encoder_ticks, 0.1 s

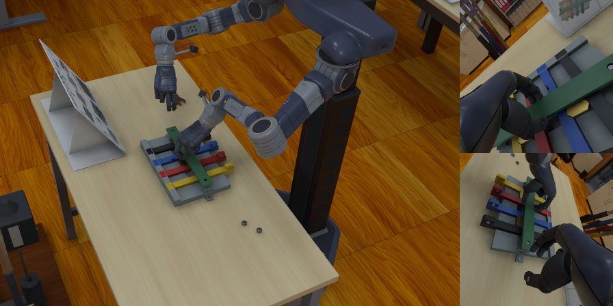R joints 69 53 -81 99 81 -77 -46, 439 -201 971, -1 0 -100, 36 93 0, 35, tips 14 22 124, 24 71 125, 7 71 126, -10 40 66, -22 39 59. L joints 15 72 -111 98 29 -76 101, 461 2 911, 2 0 -100, -100 -1 -2, 30, tips 16 -24 124, 24 -69 126, 7 -69 125, -10 -43 56, -22 -42 51. Torso joints 664. Base. Camera 1056 1321 2307, -36 -63 -69, -89 45 5
2828,2655,1130,3170,2968,1175,1522,35,14,22,124,24,71,125,7,71,126,-10,40,66,-22,39,59,2224,2870,784,3159,2378,1182,3193,30,16,-24,124,24,-69,126,7,-69,125,-10,-43,56,-22,-42,51,664,0,0,2048

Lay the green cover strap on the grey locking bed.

2828,2655,1130,3170,2968,1175,1522,35,15,21,124,24,70,125,7,71,126,-10,40,66,-21,40,59,2223,2869,785,3161,2379,1175,3196,15,20,-57,111,22,-51,120,6,-53,119,-10,-43,56,-22,-42,51,664,0,0,2048
